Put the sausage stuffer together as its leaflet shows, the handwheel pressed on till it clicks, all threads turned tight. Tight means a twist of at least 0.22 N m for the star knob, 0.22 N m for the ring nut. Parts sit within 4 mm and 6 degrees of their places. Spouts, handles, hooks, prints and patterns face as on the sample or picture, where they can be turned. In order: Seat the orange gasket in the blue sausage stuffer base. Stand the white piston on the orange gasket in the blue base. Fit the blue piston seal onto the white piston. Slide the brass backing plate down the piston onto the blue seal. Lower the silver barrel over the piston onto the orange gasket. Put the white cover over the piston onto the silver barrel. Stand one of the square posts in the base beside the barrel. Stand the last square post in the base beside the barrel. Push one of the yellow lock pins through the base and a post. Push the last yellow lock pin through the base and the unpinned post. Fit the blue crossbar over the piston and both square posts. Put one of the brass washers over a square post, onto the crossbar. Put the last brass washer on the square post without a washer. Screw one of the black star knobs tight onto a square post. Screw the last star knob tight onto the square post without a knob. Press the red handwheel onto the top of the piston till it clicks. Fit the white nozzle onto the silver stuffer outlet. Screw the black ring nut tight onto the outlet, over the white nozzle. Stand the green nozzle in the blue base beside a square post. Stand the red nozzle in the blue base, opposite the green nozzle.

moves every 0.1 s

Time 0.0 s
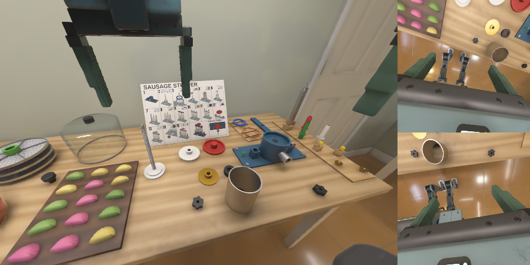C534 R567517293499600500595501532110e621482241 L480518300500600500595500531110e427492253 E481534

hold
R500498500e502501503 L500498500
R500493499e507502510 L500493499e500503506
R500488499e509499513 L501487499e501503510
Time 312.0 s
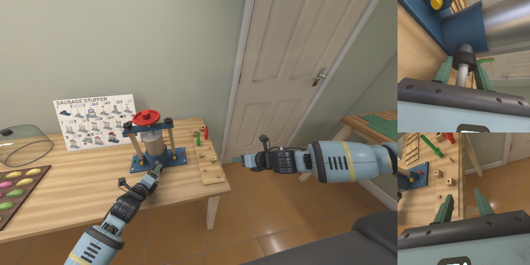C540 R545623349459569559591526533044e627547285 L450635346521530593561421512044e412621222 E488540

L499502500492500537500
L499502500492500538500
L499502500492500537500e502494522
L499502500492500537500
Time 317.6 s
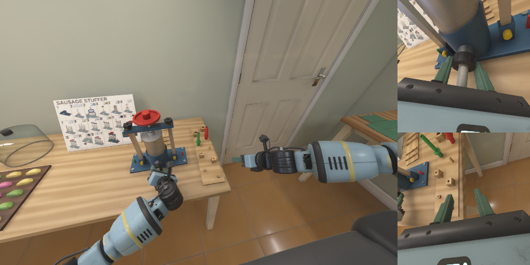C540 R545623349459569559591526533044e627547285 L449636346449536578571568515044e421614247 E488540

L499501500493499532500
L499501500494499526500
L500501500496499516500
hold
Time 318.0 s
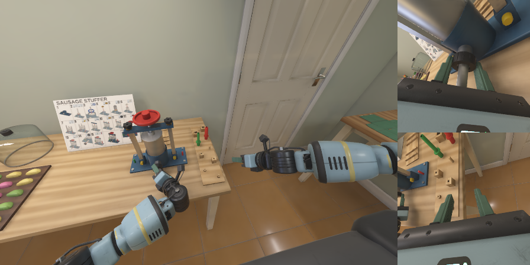C540 R545623349459569559591526533044e627547285 L449635346439524576546588509044e426612252 E488540

L500501500500499501500
hold
L500500500500500500500
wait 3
L500500500500500500512
hold
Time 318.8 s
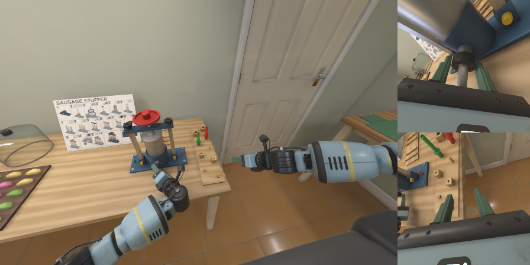C540 R545623349459569559591526533044e627547285 L449635346439524576546588509056e426612252 E488540

hold
hold
hold
L500501500502499489500
L501502500506499472500
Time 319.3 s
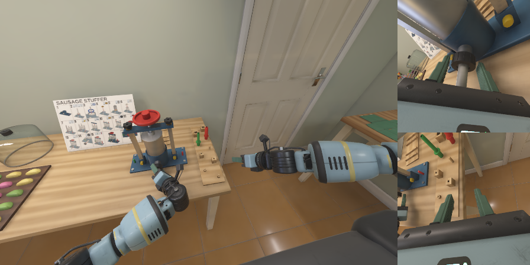C540 R545623349459569559591526533044e627547285 L449636346442529576556582511056e425612252 E488540

L501502500509500461500
L501502500509500457500e482508480
L501501501509500457500
L501501501509501458500
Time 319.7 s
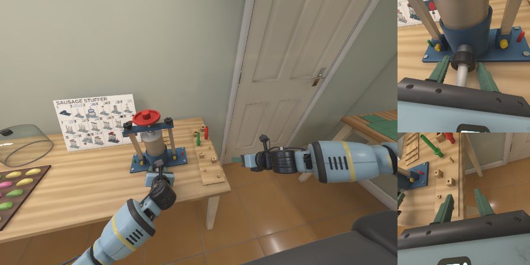C540 R545623349459569559591526533044e628547285 L450636346468548582593529520056e419615243 E488540

L501501500509501458500e483506475
L501500500509500458500
L502500500509500458500
L502500500509500458500e490506475
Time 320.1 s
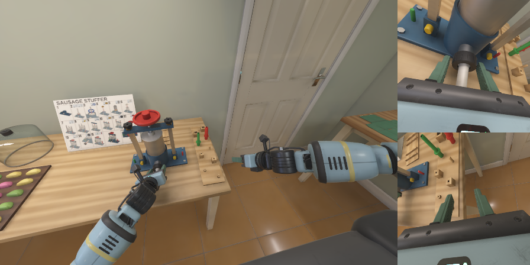C540 R545624349459569559591526533044e627547285 L450636346499547588592465519056e413619232 E488540

L501499500509500462500
L500499500507501469482
L501499500504501481500
L501499501502500492500
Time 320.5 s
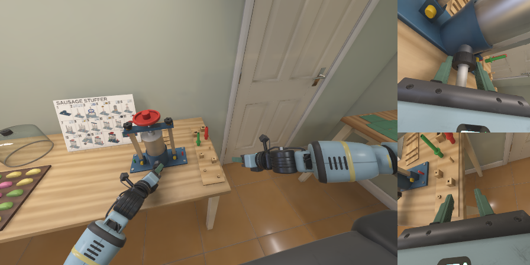C540 R545623349459569559591526533044e627547285 L450635346516536592571431514045e411620225 E488540

hold
hold
L499502500498500509492
L499502500495500522500
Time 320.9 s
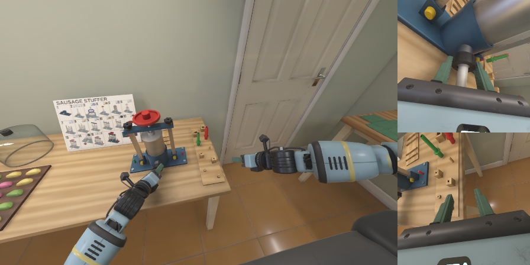C540 R545623349459569559591526533044e627547285 L450635346513538591577438515045e411620225 E488540

L499502500494500530500
L499502500493500533500e503495520
L499502500493500533500
L499502500493500533500
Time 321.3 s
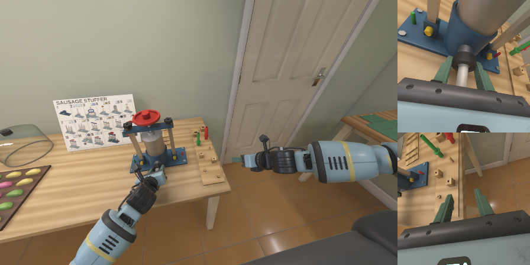C540 R545623349459569559591526533044e627547285 L450635346491549587596482520045e413618233 E488540

L499502500493500533500
L499502500493500533500e509493522
L499502500493499533500
L499501500493499533500
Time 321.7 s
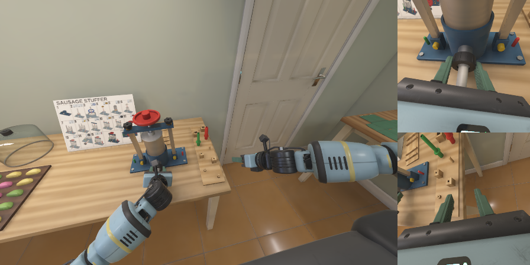C540 R545623349459569559591526533044e627547285 L449636346467547582593532519045e417616241 E488540

L499501500493499529500
L499501500495499523500
L499501500497499515500
L500501500498499507500
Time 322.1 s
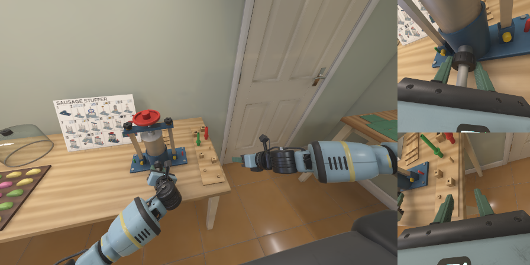C540 R545623349459569559591526533044e627547285 L449636346454540579579559516045e421614246 E488540

hold
hold
L500501500499499505500
L500501500498499510500e503496507
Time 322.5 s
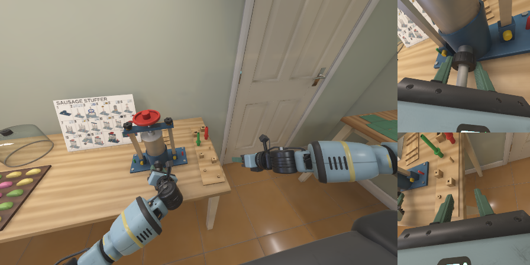C540 R545623349459569559591526533044e627547285 L449636346452539578576563515045e422614247 E488540

L500501500498499511500
L500501500498499509500
L500501500499500506500
hold
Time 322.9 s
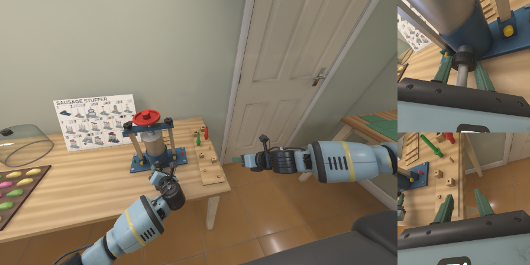C540 R545623349459569559591526533044e627547285 L449636346448535578569571514045e423613249 E488540

hold
L500501500499499504500
L500501500499499506500
hold
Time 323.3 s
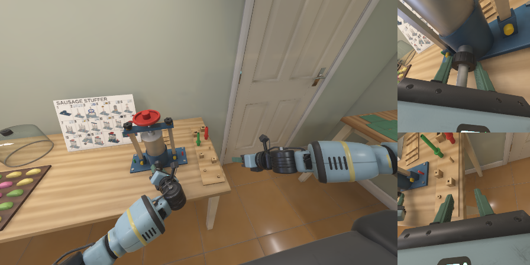C540 R545623349459569559591526533044e627547285 L449636346446534577566574514045e423613250 E488540

L500501500500500503500
hold
hold
L500501500500500502516
hold
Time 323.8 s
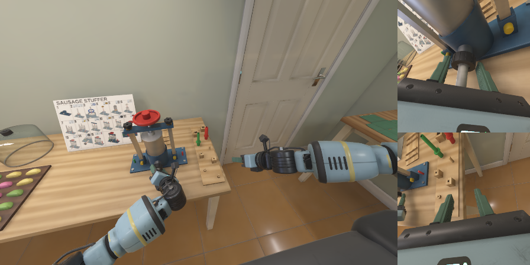C540 R545623349459569559591526533044e627547285 L449636346446534577566574513060e423613250 E488540

hold
hold
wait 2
L504497500
L510492499
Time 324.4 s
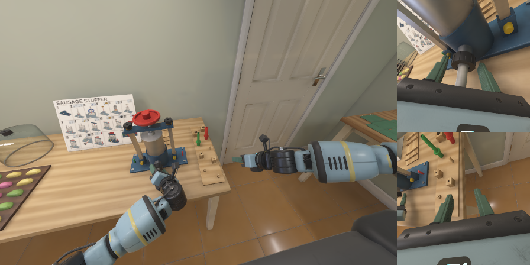C540 R545623349459569559591526533044e627547285 L450635346446533577565575513061e424613250 E488540

L517486498
L522483497500500499500
L526483499498500493500
L528485502496501486483
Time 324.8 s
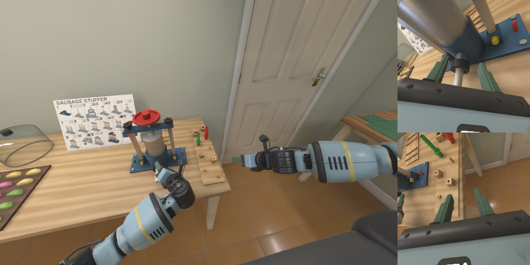C540 R545623349459569559591526533044e627547285 L459629345447536577568572513061e429612252 E488540

L530486505495502480500e514496508
L530488506494503477500
L526490506495503479500
L521492504496502484500
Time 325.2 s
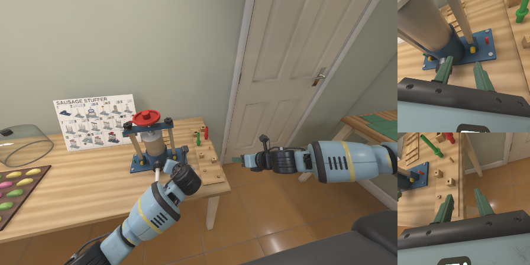C540 R545623349459569559591526533044e627547285 L471623347465556575587549505044e436611255 E488540

L512495502498501491500
hold
hold
L499501500500500500500
hold
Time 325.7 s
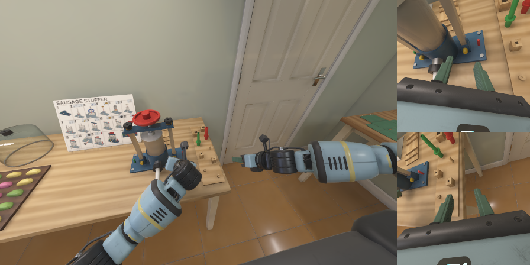C540 R545623349459569559591526533044e627547285 L474622348470560574591541503044e437611256 E488540

L500500500 B501498500
B504493500
B509485500
B513477500
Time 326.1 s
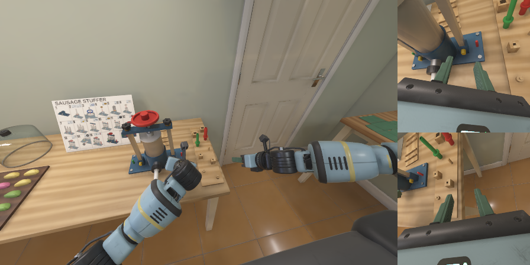C540 R546623350459569559591525533044e628547286 L474622348470560574591541503044e438611256 E488540

B517472500
B518469500
B518469500
B517471500
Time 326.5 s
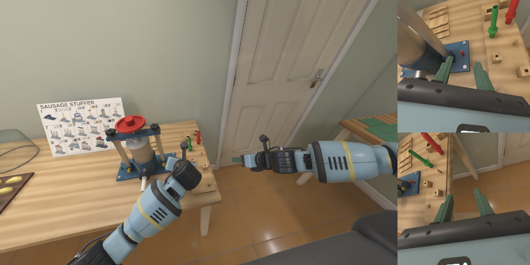C540 R545623349459569559591526533044e627547285 L474622348470560574591541503044e437611255 E488540

B515476500
B511482500
B507489500
hold
